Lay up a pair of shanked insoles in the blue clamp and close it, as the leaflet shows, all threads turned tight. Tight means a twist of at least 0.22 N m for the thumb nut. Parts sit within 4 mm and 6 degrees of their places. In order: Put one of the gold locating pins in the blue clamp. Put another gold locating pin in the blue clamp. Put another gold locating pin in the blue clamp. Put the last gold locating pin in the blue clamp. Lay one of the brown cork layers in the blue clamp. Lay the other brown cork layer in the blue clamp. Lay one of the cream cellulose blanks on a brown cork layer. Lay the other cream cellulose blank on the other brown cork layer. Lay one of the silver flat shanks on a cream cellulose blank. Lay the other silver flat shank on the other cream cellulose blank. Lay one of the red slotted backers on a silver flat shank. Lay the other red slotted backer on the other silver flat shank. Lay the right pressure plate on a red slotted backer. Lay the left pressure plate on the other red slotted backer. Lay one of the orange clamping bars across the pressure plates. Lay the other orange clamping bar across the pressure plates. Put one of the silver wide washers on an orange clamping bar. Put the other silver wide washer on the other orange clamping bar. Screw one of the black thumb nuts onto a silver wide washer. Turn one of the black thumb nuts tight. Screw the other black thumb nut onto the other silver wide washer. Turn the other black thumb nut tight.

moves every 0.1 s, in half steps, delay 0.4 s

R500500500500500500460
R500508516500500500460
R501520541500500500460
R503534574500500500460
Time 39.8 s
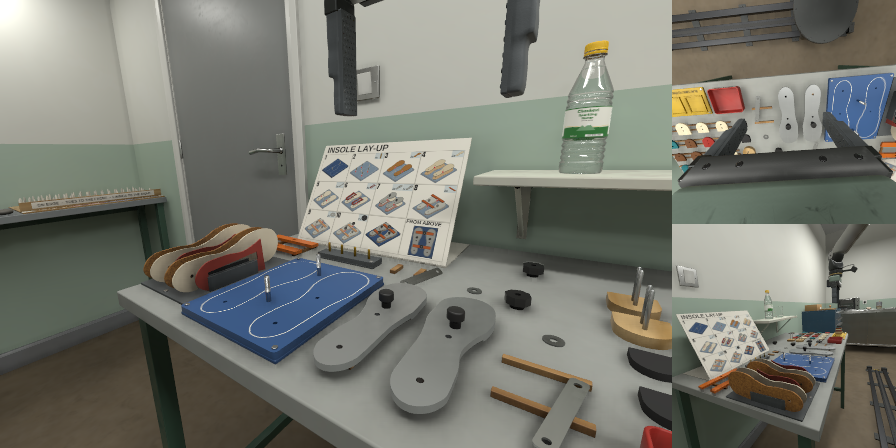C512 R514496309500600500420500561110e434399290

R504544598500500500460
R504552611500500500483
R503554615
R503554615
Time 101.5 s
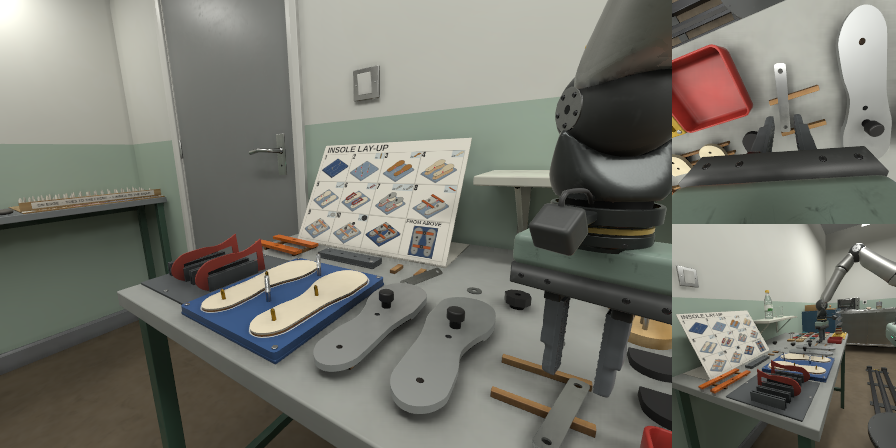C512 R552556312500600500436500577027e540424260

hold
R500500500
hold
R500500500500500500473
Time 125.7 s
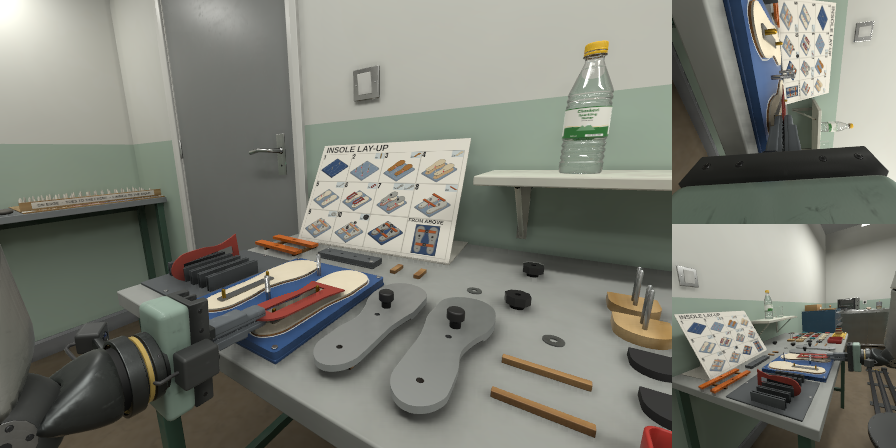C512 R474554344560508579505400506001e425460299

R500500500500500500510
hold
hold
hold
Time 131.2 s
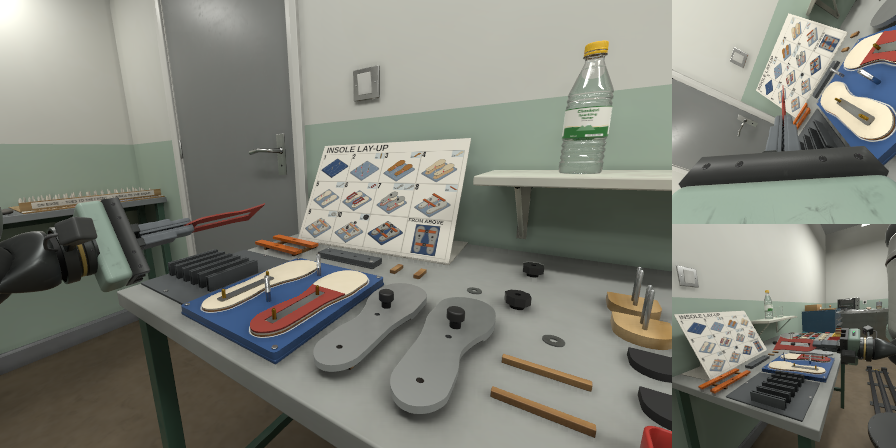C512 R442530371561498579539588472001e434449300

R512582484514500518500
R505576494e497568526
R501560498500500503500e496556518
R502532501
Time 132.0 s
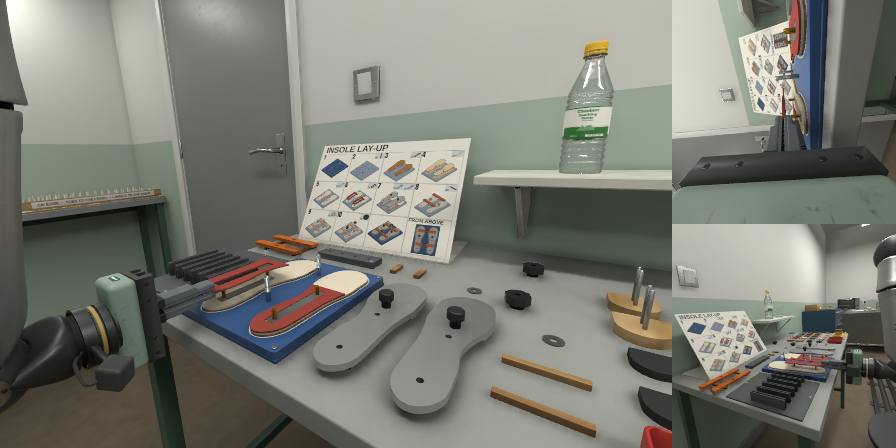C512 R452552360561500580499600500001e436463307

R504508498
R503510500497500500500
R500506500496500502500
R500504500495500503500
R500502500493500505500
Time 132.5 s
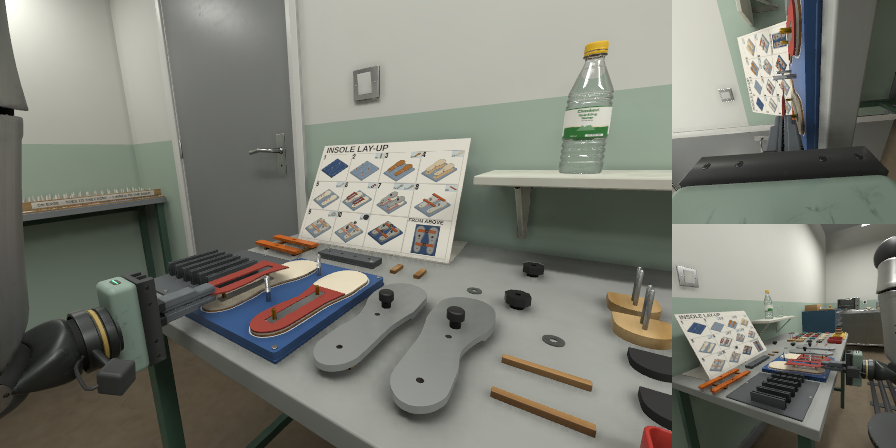C512 R452553360561500580500600500001e436464307

R500500500492500507500
R500500500492500507500
hold
hold
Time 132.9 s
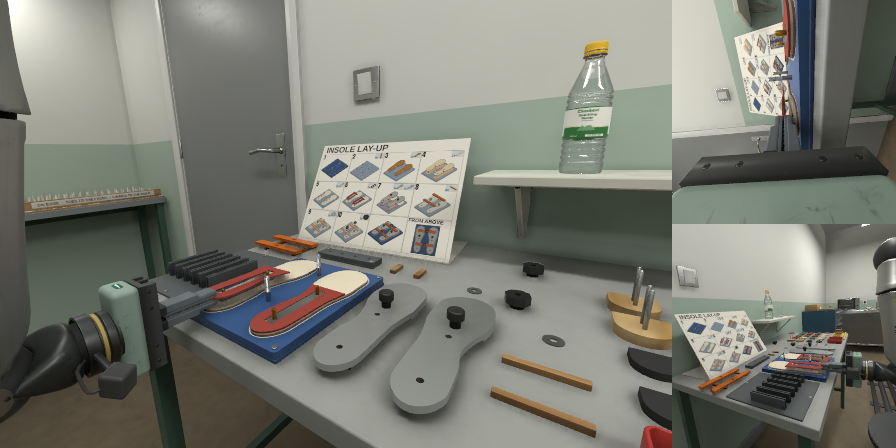C512 R452554360561503580499600497001e436464307

hold
R499500502
hold
hold
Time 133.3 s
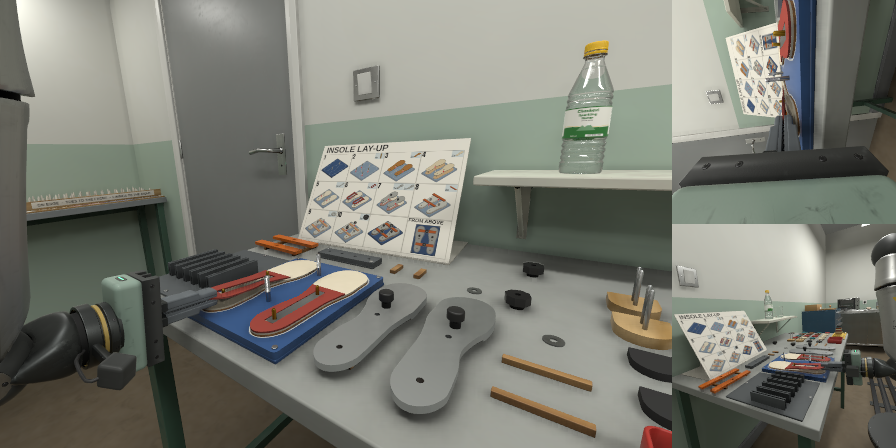C512 R452554360560509579495600492001e438461307

hold
R500500500500500500510
hold
hold
hold
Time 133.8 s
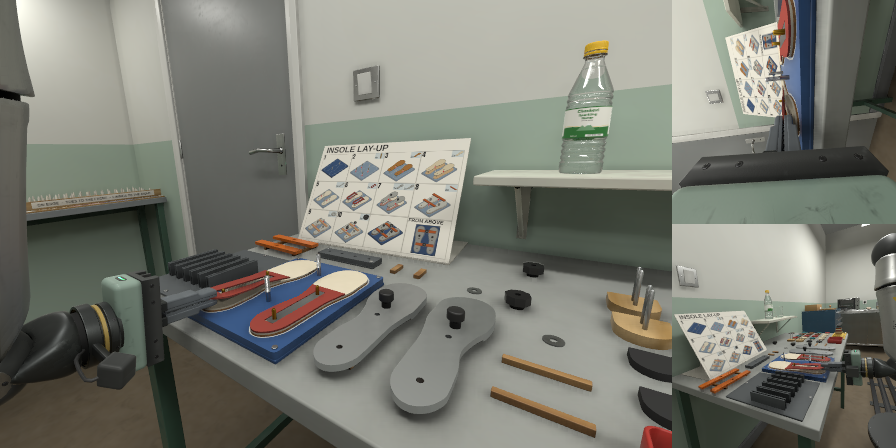C512 R452554360560509579495600492001e438461307

R497502495
R492502488
R485502480
R482504478
R479502475
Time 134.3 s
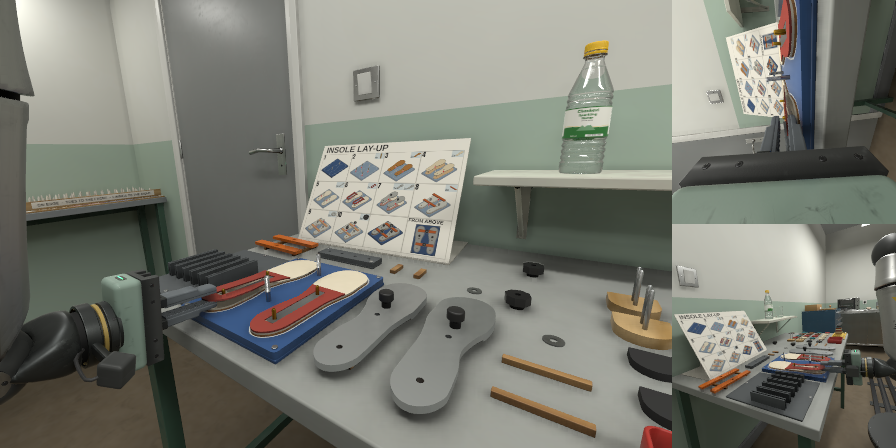C512 R452554360560509579495600493011e438461307

R475502470
R483500476
R492500488
hold
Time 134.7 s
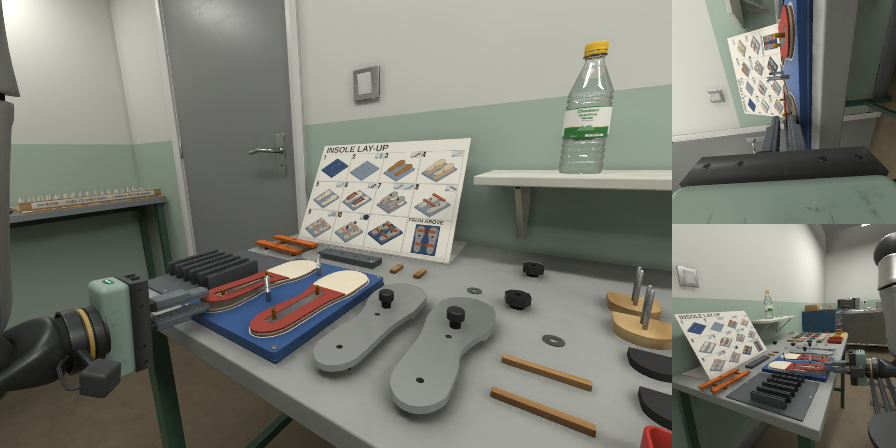C512 R450554357560509579495600493011e436461306

hold
hold
R500472500500500500525
R504442501499500502500
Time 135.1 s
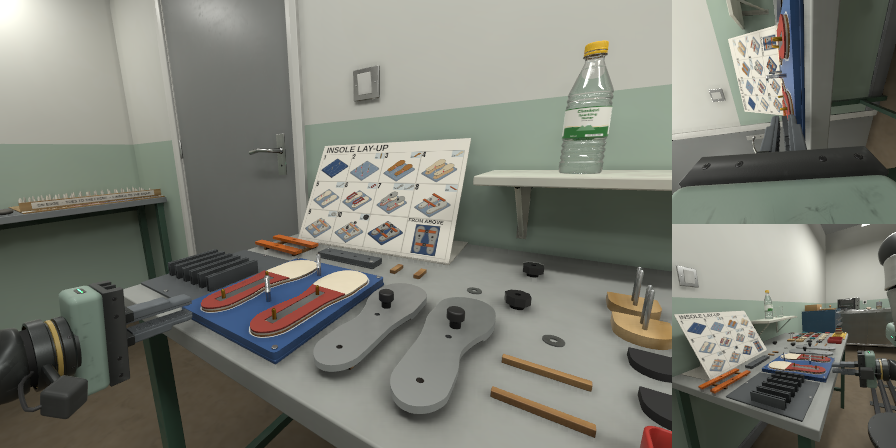C512 R446555352560509579495600492011e434462305

R520422501492506507500
R542420502480512512500
R572450503467520520500e598396483
R597488503456524526500
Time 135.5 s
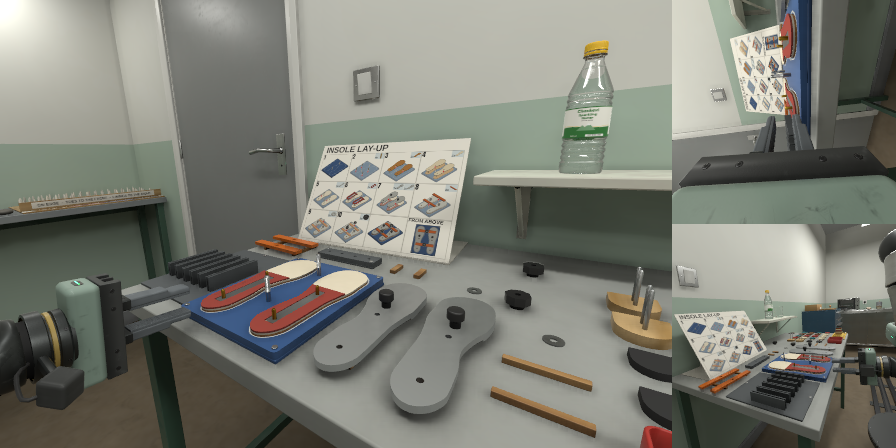C512 R446550352560510579495600492035e434459304

R606506505449522529500
R606506502447518532500
R606506502446512533500
R607504503447506535500
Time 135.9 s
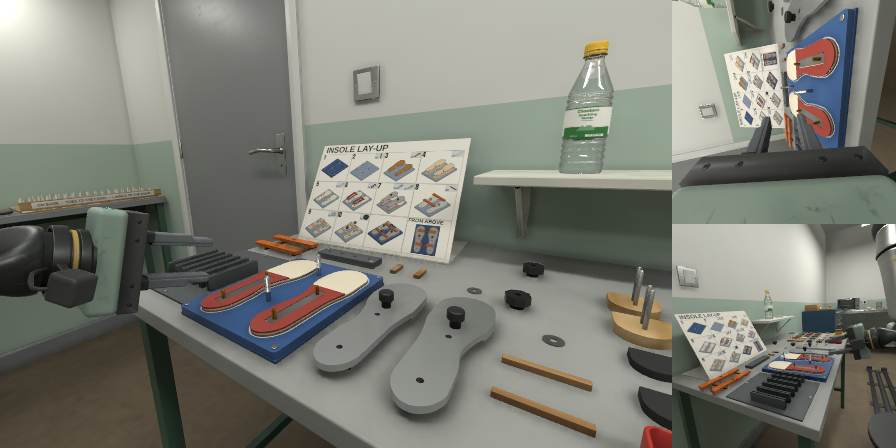C512 R458538353566531568481595475036e448438300

R604504501451498540500
R603504502456494546500
R599502504460492550500e642502462
R592502506465492554500e656528468
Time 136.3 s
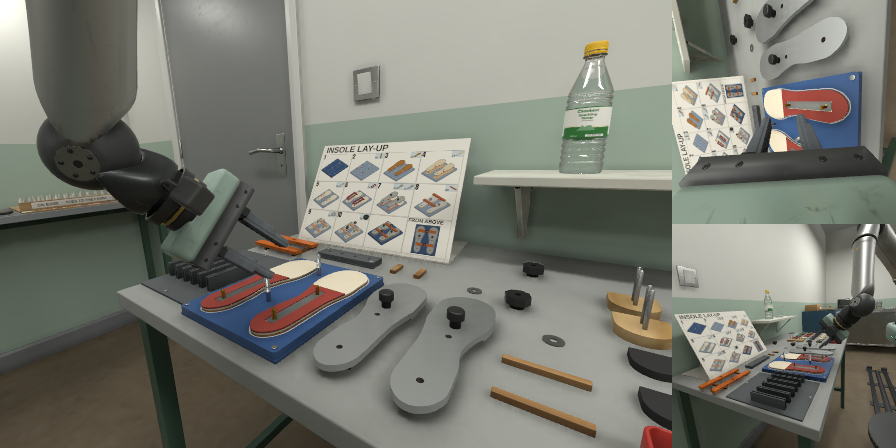C512 R481539353561569540457571444036e474423295

R589514504469492555500e658556474
R577532502475494551500
R548550500484496533500
R518556499494498513500
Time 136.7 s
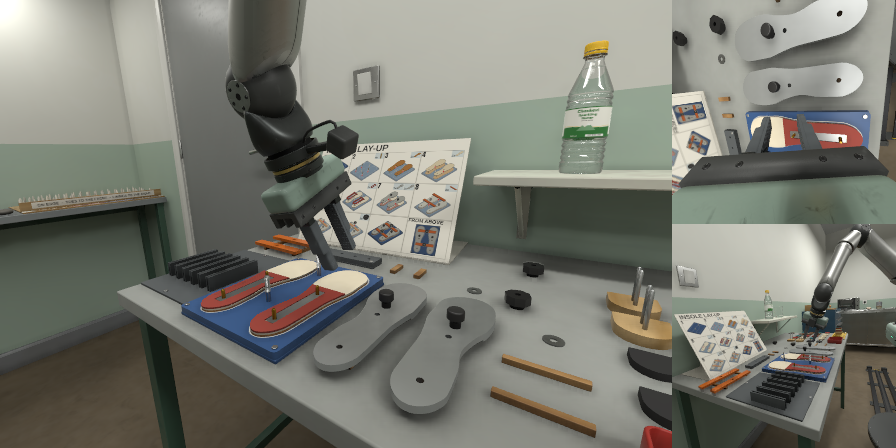C512 R503539354531594515441531425036e502419286

R501538498
hold
hold
hold
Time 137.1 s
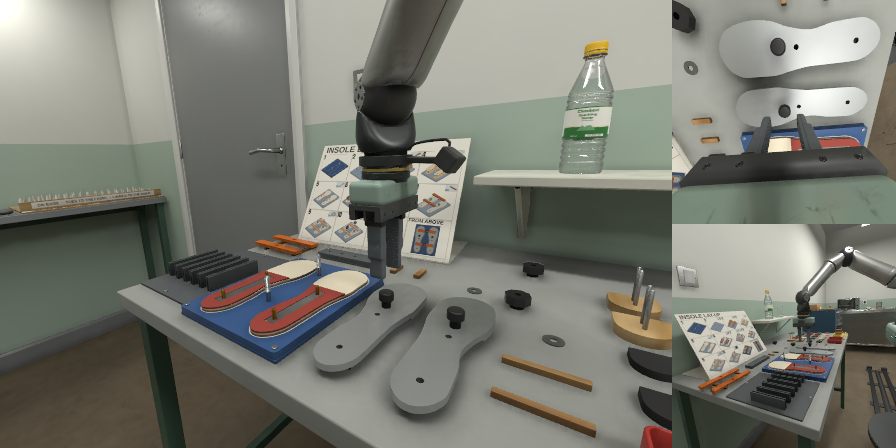C512 R517547355500600500439500421036e530433284

R500516500
R497530500
R497530500
R498520499
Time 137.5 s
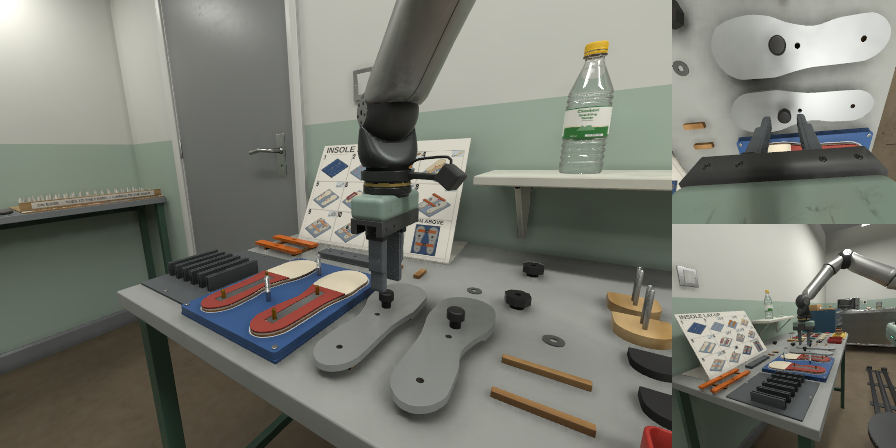C512 R517550355500600500439500421036e531436285

R500510500
hold
hold
hold
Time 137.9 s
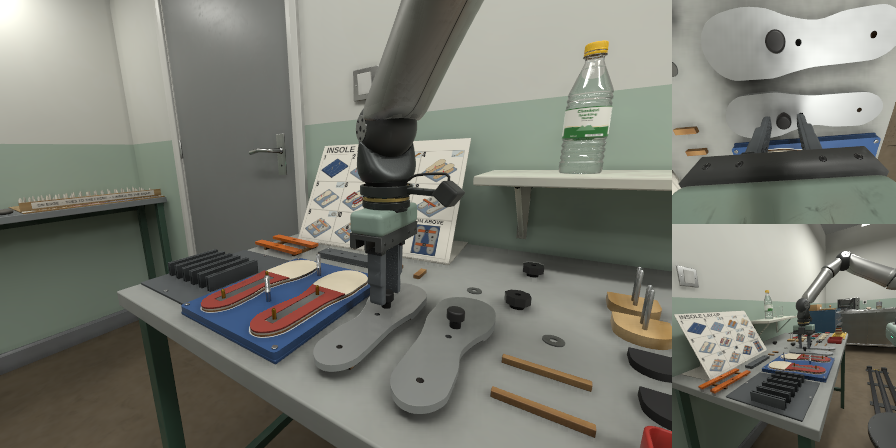C512 R516556355500600500439500421036e531438287

R500500500500500500464
hold
hold
hold
R500486500
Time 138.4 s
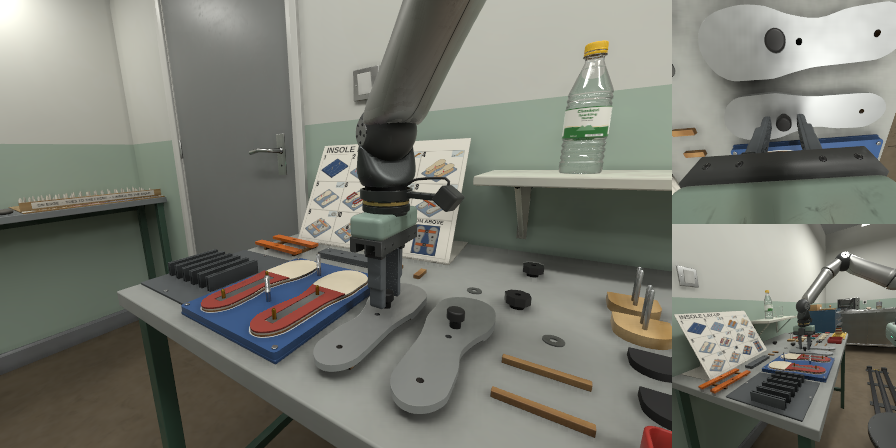C512 R516556355500600500439500421036e531439288

R500464500
R495432503
R484402510
R462406529
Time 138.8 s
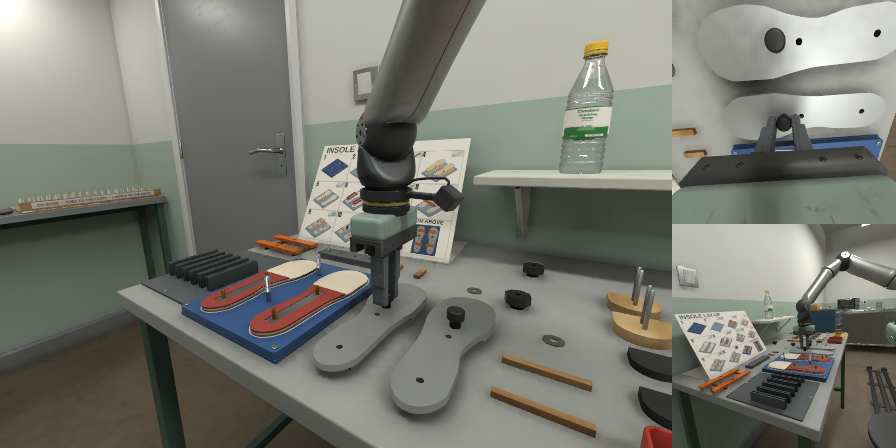C512 R516556355500600500439500421021e531439288

R432440551e466496524
R415488563500502500500
R420530559
R441552542
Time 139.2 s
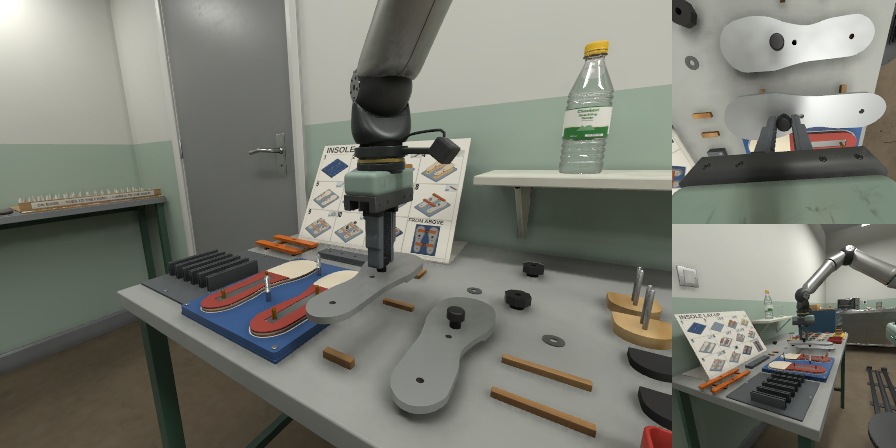C512 R514540357500600500439500421021e529432283

R472560519
R495546503
hold
hold
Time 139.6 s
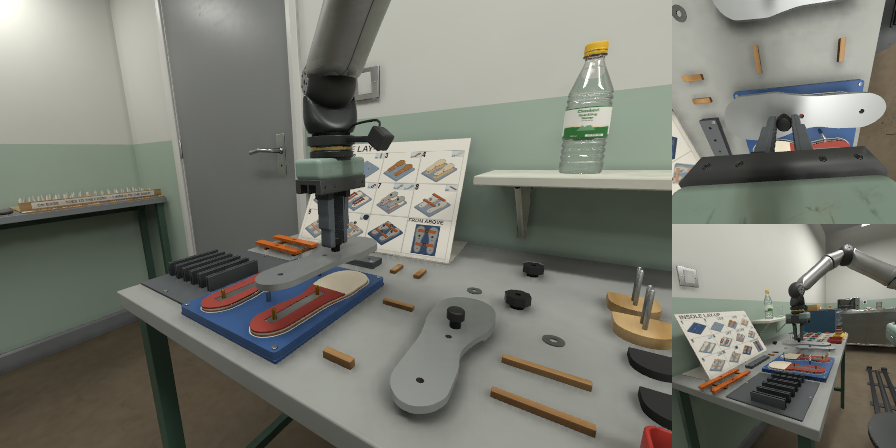C512 R497540369500600500438500421021e520435292

hold
hold
R500504500
R500508500497502500500
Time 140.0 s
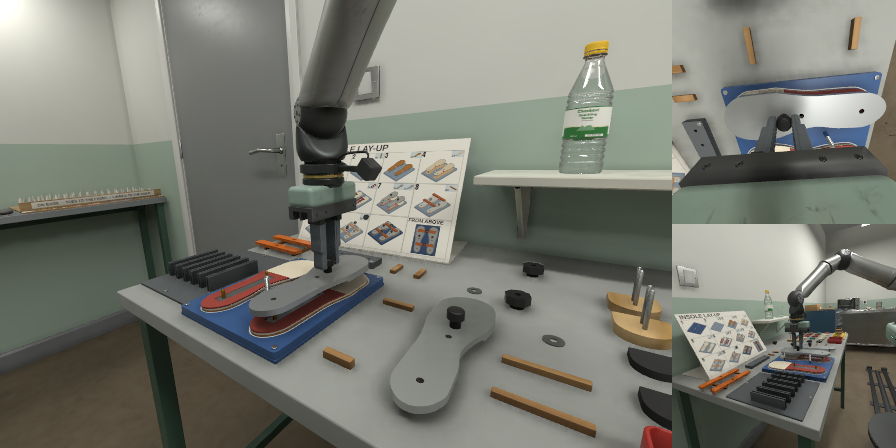C512 R495548370500600500438500421021e518440297

R500510500
R500508500500500500500
R500508500
R499510502500498500500
R499510502
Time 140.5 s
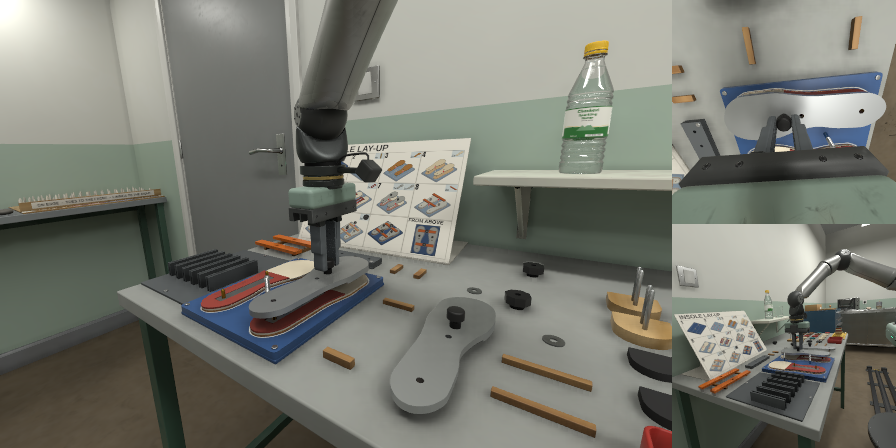C512 R495549370500600499438500422021e518441298

R499508502500498500500
R499506502
R499504502
R500502500
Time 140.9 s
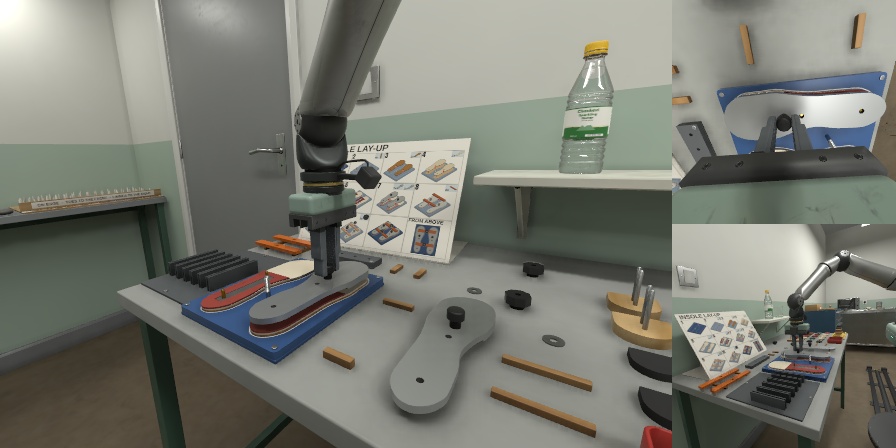C512 R495551370500600499438500421021e518443299

hold
hold
R500502500500500500516
hold
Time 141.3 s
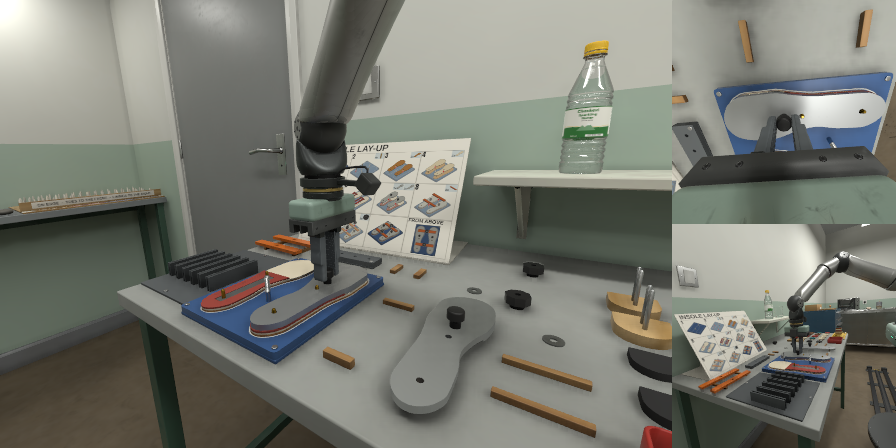C512 R495553371500600500439500421021e518444300

hold
hold
R500484500
R501458498
R520438485
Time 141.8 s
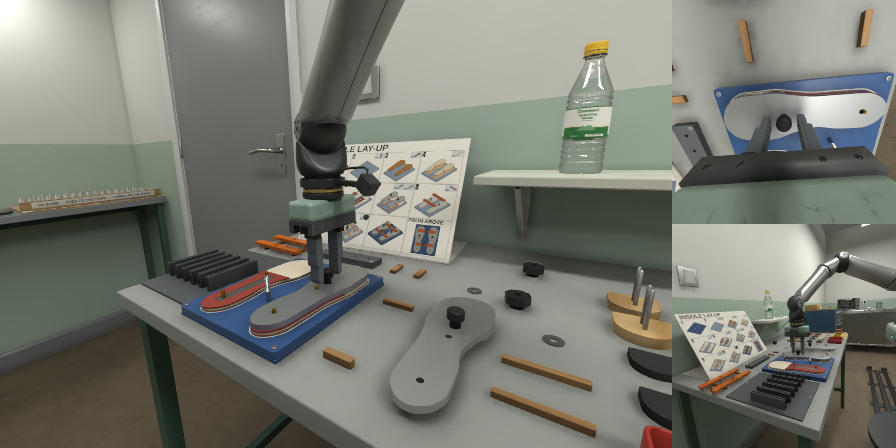C512 R495553371500600500439500421037e518444300

R550434463e532452446
R577448441
R594476429
R600496426
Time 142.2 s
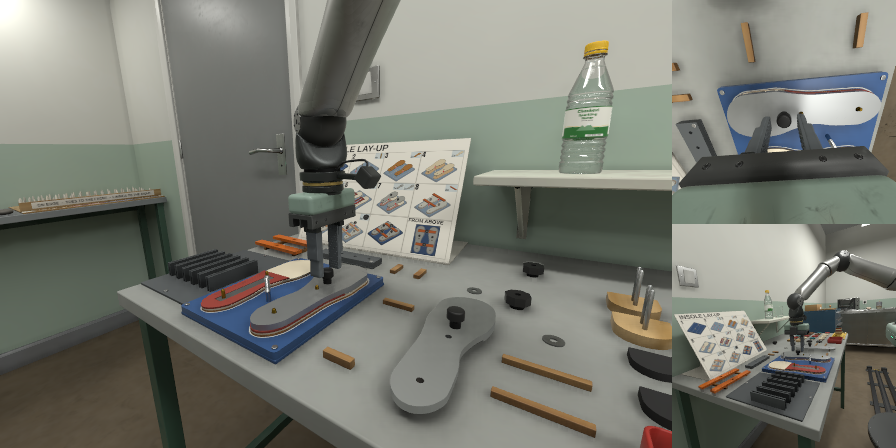C512 R495549371500600500439500421037e518441298

R601502424
R597510426e548488436
R593528431500498500500
R569546448
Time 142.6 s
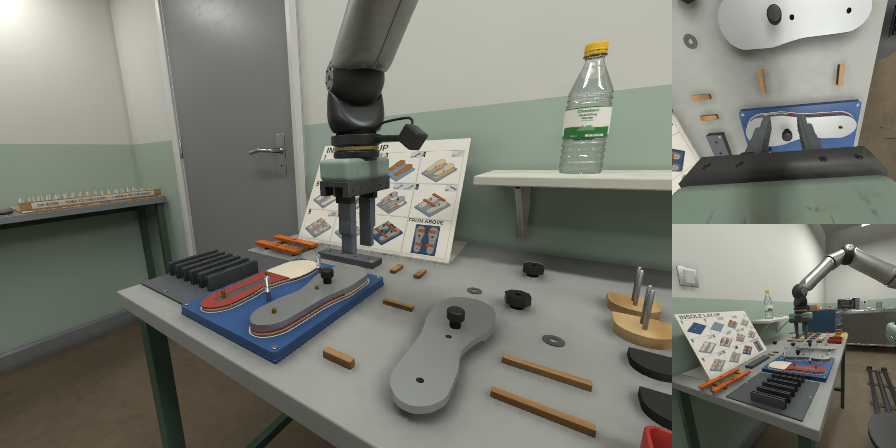C512 R510538359500600500439500421037e526431285

R533556475
R509548495
R501524498
hold
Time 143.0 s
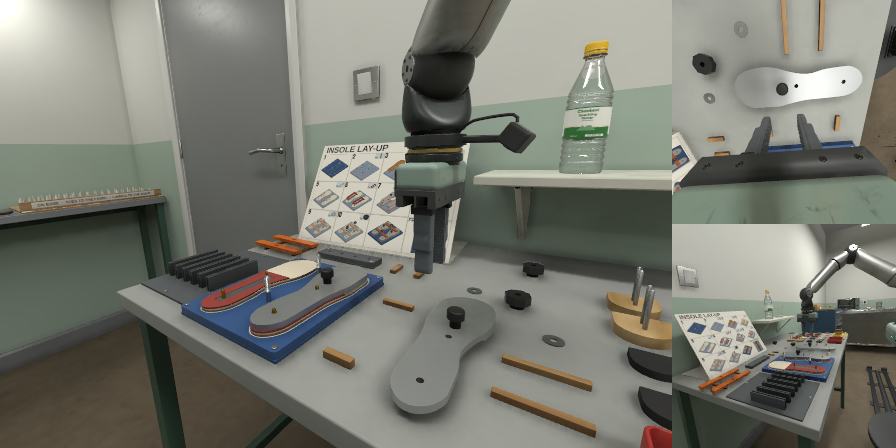C512 R532541343500600500440500420037e537428271

hold
hold
R500514500
R499528502
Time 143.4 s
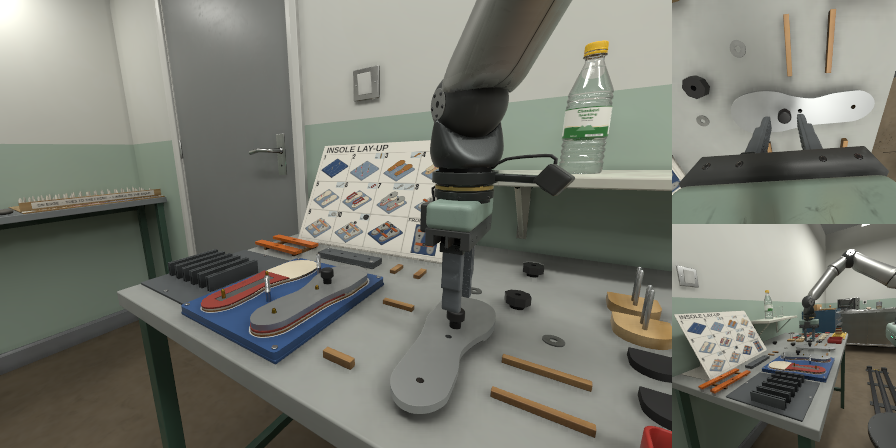C512 R536551340500600500440500420037e540432272

R500530503
R500520500
R500510500
hold
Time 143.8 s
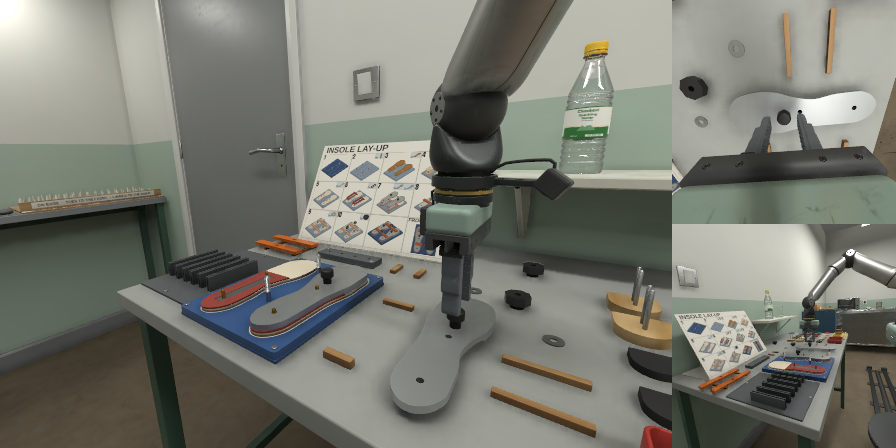C512 R536553340500600500440500420037e540433273

hold
hold
R500500500500500500463
hold
